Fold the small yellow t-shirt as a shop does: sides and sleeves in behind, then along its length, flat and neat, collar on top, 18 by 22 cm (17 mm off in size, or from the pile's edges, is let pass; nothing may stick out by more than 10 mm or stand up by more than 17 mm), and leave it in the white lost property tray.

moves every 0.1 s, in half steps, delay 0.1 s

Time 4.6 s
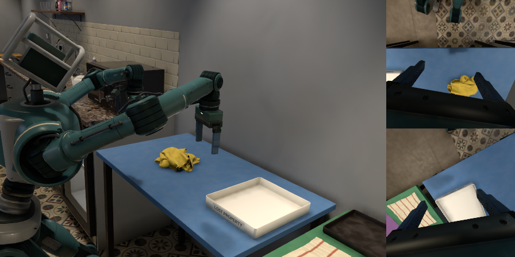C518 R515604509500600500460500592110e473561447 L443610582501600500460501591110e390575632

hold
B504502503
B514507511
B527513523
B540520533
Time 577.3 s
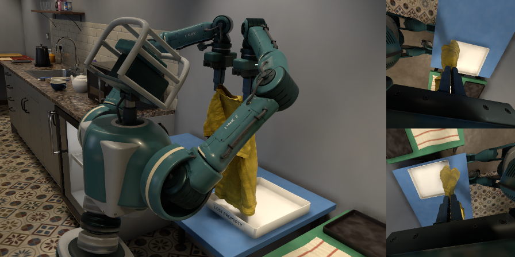C518 R544563507500600500421500438004e548539439 L522561536500600500580500560004e455534555

R454498464491500511500 L452498463491500511500
R454500464493500510500 L455500465491500511500
R457500467493500510500 L458500468491500511500
R458502468491500511500e497496483 L458500468491500511500
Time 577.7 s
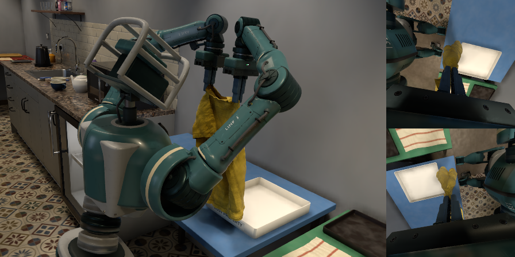C518 R534562500493600494422491439004e549538435 L513561529492600494580509559004e451533556

R459504470491500511500 L459502470493500510500
R462504470491500511500 L462504470493500510500
R465504473493500510500 L466506471491500508500
R469506477494500508500 L471506476491500508500
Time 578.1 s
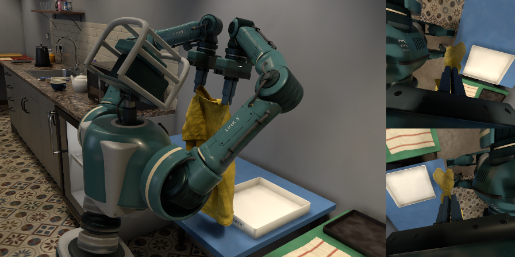C518 R526563493485598489423482439004e549538432 L504561522485598489579518559004e448533557

R476506481494500506500 L473504481493500507500
R482504484494500506500 L479502484497500506500
R485502487 L486502489499500504500
R489502491497500503500 L492502491497500503500
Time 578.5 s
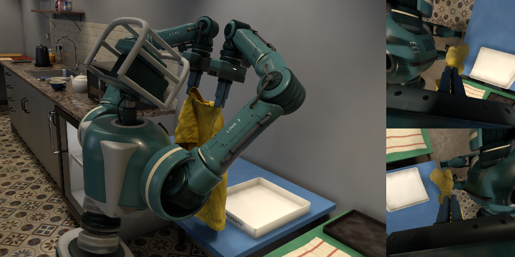C518 R521564489481597485424475440004e549538430 L499562518481597485578524558004e445533558

hold
hold
hold
L500500500
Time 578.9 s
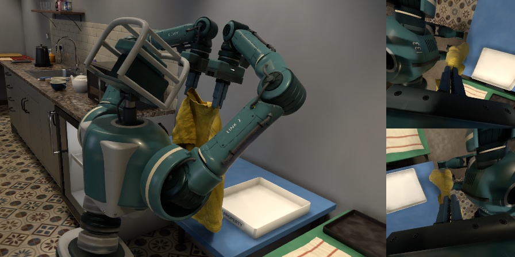C518 R519564488480597484424474441004e549538429 L498562517479597484578526558004e445533558

hold
hold
B500502500
B499504500
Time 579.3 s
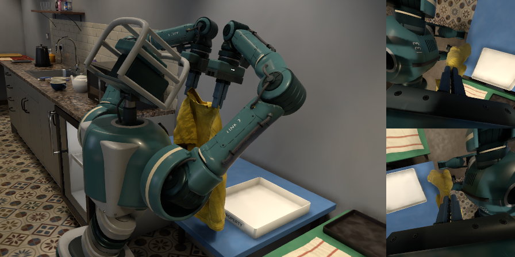C518 R519564488480597484424474441004e549539430 L498562517479597484577526558004e445533558

B498508500
B498512500
B497517500
B497520500
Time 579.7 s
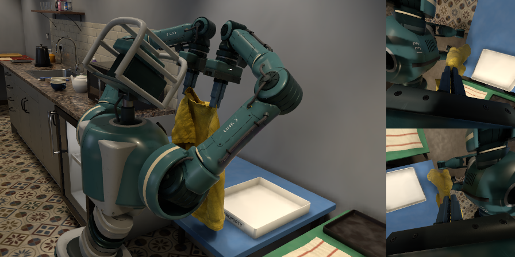C518 R517564490480597484424474441004e547539432 L495562519479597484577526558004e443533560

B496524500
B496527500
B495530500
B494532500
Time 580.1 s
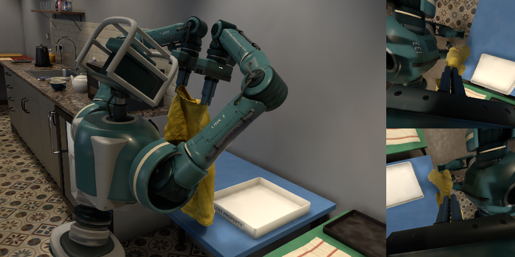C518 R510564497480597484424474441004e540539438 L488562526479597484577526558004e436533567

B494534500
B493536500
B493538500
B493540500
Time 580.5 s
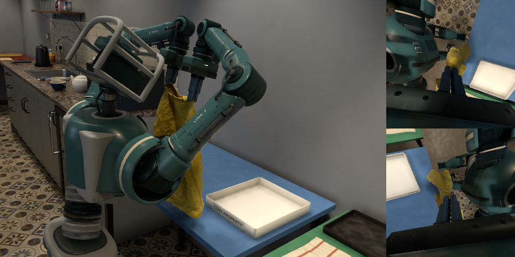C518 R500564506480597484424474441004e530538448 L478562535479597484577526558004e425533576

B493540500
B493540500
B493540500
B493540500
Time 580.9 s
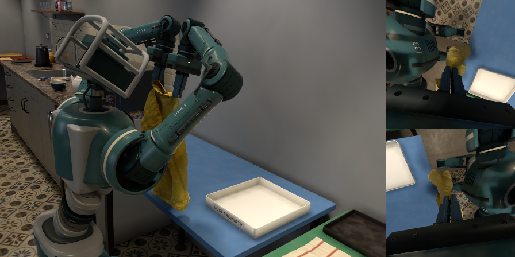C518 R487564518480597484424474441004e517539459 L465562547479597484577526558004e413533588

B493539500
B494538500
B494536500
B494534500
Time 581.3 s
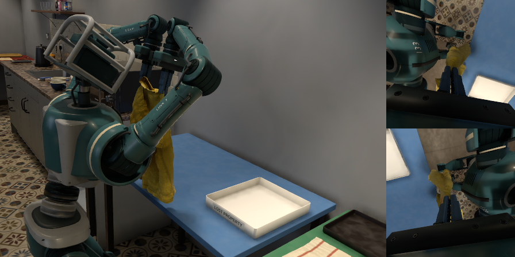C518 R475564529480597484424474441004e505538470 L453562558480597484578526558004e401533599

B494531500
B495528500
B496525500
R501500499501500501500 B496522500
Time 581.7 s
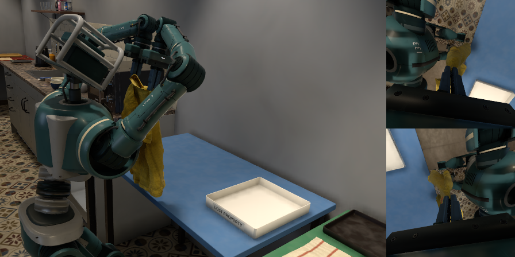C518 R465564538480597484424474441004e495538479 L443562567480597484578526558004e391533608

B497519500
B497515500
B498511500
B499506500
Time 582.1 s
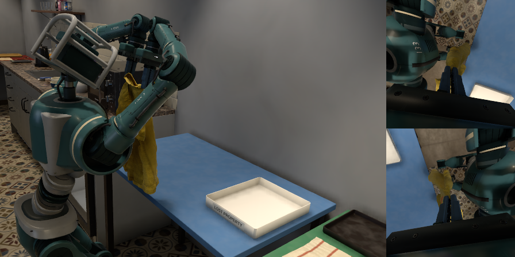C518 R459564544479597484424474440004e489539485 L437562573480597484578526558004e385533614

hold
hold
hold
hold
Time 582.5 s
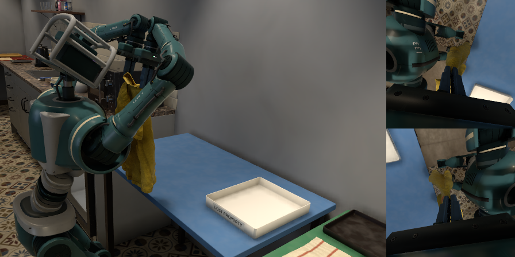C518 R458564545479597484424474440004e488539486 L436562574479597484577526558004e383533615

hold
hold
hold
hold
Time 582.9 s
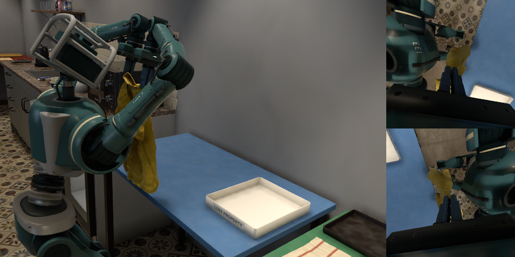C518 R458564545479597484424474440004e488539486 L436562574479597484577526558004e383533615

hold
hold
hold
hold
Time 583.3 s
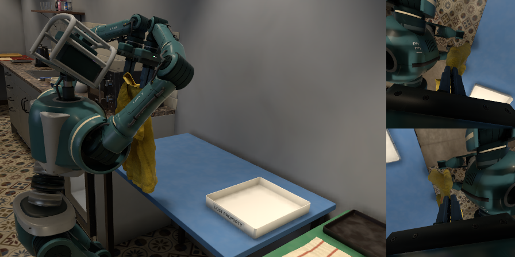C518 R458564545479597484424474440004e488539486 L436562574479597484577526558004e383533615

hold
hold
hold
hold
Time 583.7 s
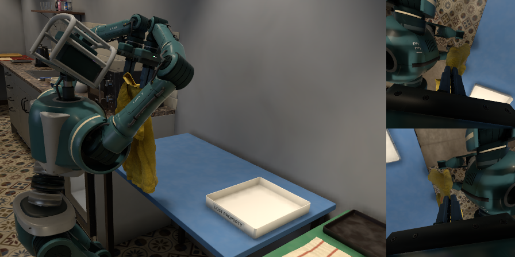C518 R458564545479597484424474440004e488539486 L436562574479597484578526558004e383533615

hold
hold
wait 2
R499506499 L499506499
R497512497499500501500 L497512497499500501500
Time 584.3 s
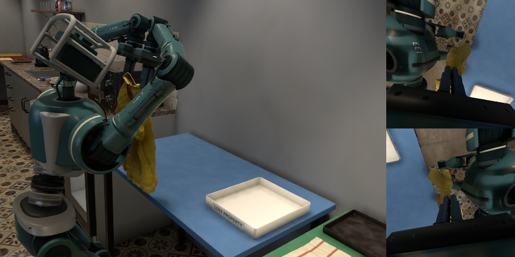C518 R458564545479597484424474440004e488539486 L436562574479597484577526558004e383533615

R497520497 L496520499
R496526496497500503500 L494526497497500503500
R494534497497500503500 L493534496497500503500
R493542496497500506500 L494542494497500506500
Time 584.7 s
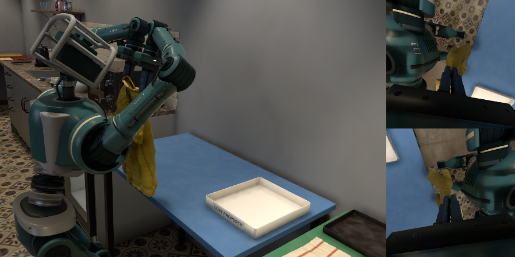C518 R457568544478596483424473441004e490540485 L435566573479596483577527557004e383534616

R496548496497500506500e513514493 L494548494
R496550496 L496550496497500503500e494504506
R497548497497500503500 L496548499497500503500e489496500
R497546497 L496546499e494498500
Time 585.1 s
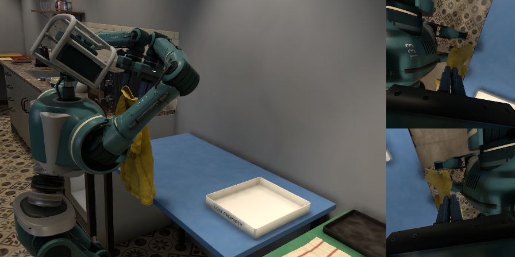C518 R456578543476595481425469441004e492543484 L434576572476595481576530557004e382536619

R499548499 L499548499499500501500e501504507
R500546500 L500546500
R500540500499500501500 L499540499
R500532500 L499532499499500501500
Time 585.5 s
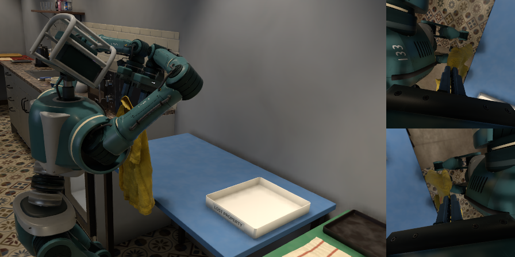C518 R455588543475595480425468441004e495546484 L434586572475595480576532557004e382536620

R500522500 L500522500
R500514500 L500516500
R500508500 L500508500
hold
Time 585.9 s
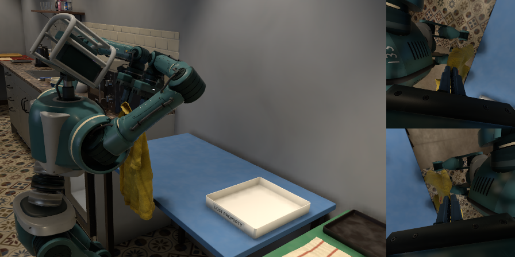C518 R455593543474595480426467442004e497548484 L434591572474594480576533556004e383537621

hold
hold
hold
B502500500
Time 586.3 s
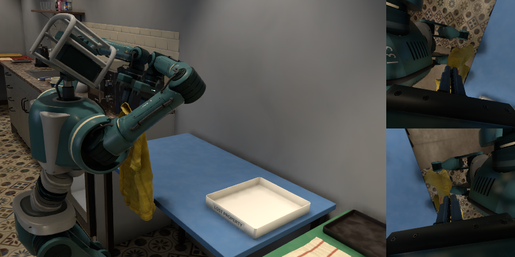C518 R455593543474595480426468442004e497548484 L434591572474594480576533556004e383537621

B511500500
B527500500
B541500500
B546500500
